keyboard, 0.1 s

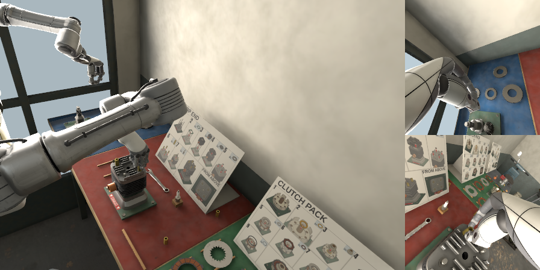R -156 714 780, 1 100 0, 78 0 -62, 0, tips 16 38 134, 18 62 135, 7 47 72, -11 44 63. L -417 588 1164, 0 100 0, -40 0 -91, 0, tips 19 -45 122, 19 -58 124, 7 -47 74, -11 -45 65. Base. Camera 1757, 6 58 82, 99 -11 0

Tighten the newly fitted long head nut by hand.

R> e12 middle 0 0 -2
